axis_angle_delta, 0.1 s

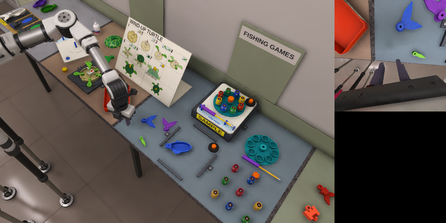R 562 -443 81, 0 1 -100, 38 -92 -1, 32. Base. Camera 263 -1035 1036, 41 42 -81, 73 -68 1

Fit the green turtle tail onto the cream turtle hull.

position: 0.8 -5.7 -0.3; rotation: -0.02 -0.02 1.00 22.5
base: 0.0 0.0 0.0
